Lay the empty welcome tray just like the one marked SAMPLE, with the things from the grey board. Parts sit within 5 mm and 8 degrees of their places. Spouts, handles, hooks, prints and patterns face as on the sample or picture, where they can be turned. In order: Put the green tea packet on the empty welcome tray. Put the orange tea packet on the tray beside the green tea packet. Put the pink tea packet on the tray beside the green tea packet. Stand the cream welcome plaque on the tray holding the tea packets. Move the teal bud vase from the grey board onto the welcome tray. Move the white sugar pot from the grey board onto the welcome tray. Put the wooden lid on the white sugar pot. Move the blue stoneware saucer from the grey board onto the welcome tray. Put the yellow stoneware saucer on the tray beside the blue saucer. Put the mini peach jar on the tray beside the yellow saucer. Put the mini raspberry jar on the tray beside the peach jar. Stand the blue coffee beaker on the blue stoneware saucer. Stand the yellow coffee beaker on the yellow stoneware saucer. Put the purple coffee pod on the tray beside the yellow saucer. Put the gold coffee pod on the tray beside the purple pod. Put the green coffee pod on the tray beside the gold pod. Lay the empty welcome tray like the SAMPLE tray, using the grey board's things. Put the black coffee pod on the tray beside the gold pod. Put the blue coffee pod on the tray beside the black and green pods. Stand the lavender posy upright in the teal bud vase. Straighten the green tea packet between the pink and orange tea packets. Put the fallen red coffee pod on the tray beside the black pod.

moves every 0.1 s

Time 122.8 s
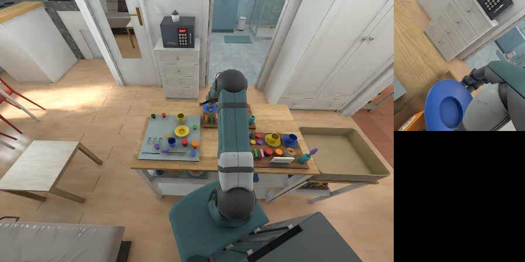C553 R523685442509600501489500599093t516492624i521599624m504600625e523571348 E476553

R560502515500509500500t499511503
R560502516500509499500
R559502516500509500500
R559502515500509500500
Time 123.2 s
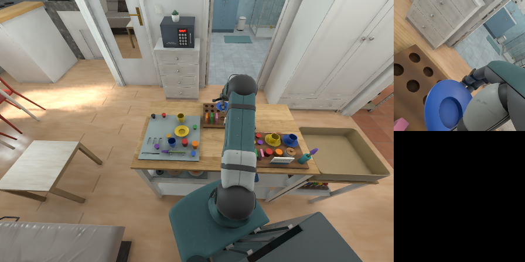C553 R547686449509600499502501600092t515492624i521599624m504599625e534577351 E476553

R559502515500509500500
R559502515500508499500
R558502515500508499500
R559503515501508499500
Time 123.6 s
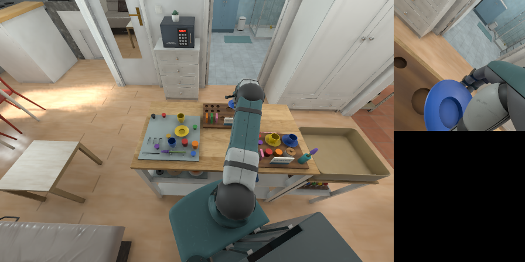C553 R570687455509600497514501599092t515492624i521599624m504599625e544587353 E476553

R557505514501508500500
R549516512500506500500
R538526509500504500500
R522529505
